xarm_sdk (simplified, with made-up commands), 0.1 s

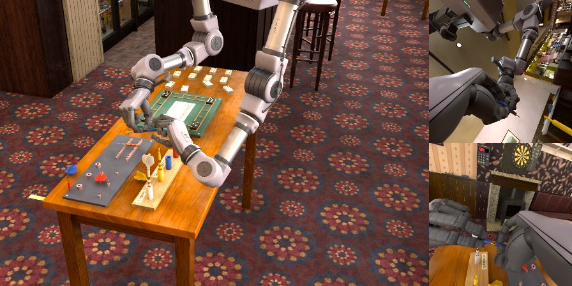R 430 -20 189, 15 46 -88, 98 2 18, 0, tips 15 38 108, 21 54 110, 5 45 63, -12 43 56, -28 40 51. L 410 22 204, 30 -93 -20, 43 32 -84, 18, tips 15 -31 124, 22 -63 125, 5 -64 125, -11 -40 66, -27 -38 60. Base. Camera 1218 1005 940, -63 -58 -52, -69 73 2
right.set_servo_cartesian([430.1, -20.1, 188.9, 168.3, -26.5, 96.7])
right.set_gripper_position(0)
right.move_thumb(15.3, 37.6, 108.2)
right.move_index(21.5, 54.2, 110.1)
right.move_middle(5.0, 44.7, 62.8)
right.move_ring(-11.8, 42.7, 55.7)
right.move_little(-27.7, 40.0, 50.8)
left.set_servo_cartesian([409.9, 22.2, 203.9, -103.4, 29.8, -168.8])
left.set_gripper_position(159)
left.move_thumb(15.1, -30.5, 124.3)
left.move_index(21.9, -63.3, 125.0)
left.move_middle(5.0, -63.7, 125.1)
left.move_ring(-11.3, -39.8, 65.7)
left.move_little(-27.0, -37.5, 59.6)
base.move(0.0, 0.0, 0.0)

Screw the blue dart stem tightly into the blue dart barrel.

right.set_servo_cartesian([429.9, -20.2, 189.0, 168.3, -26.5, 96.7])
right.move_thumb(19.1, 51.4, 100.6)
right.move_index(20.5, 40.0, 100.0)
right.move_middle(5.0, 44.7, 63.2)
right.move_ring(-11.7, 42.8, 55.6)
right.move_little(-27.5, 40.0, 51.4)
left.set_servo_cartesian([408.1, 19.4, 204.9, -100.6, 4.7, -160.2])
left.set_gripper_position(161)
left.move_thumb(15.5, -31.0, 124.4)
left.move_index(22.1, -63.1, 125.0)
left.move_middle(5.0, -63.6, 125.2)
left.move_ring(-11.6, -39.8, 65.0)
left.move_little(-26.8, -37.5, 59.1)
base.move(-0.1, -0.2, 0.0)
